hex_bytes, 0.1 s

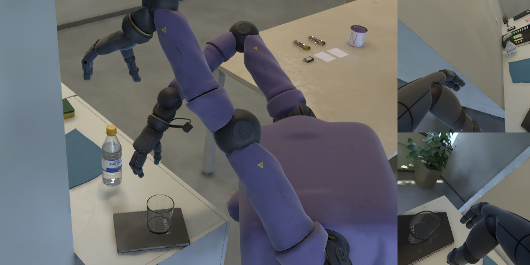R -69 951 1184, -1 100 1, -64 0 -77, 57, tips 17 2 106, 26 75 107, 7 75 107. L -139 552 989, 0 100 0, 100 0 -5, 83, tips 17 11 104, 26 -92 107, 7 -92 107. Camera 1144, 5 57 82, 100 -8 0

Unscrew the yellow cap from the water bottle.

7707F47A78028078DE80180081C8018008008008007F4805800800800800800800000800800800800800800800800800
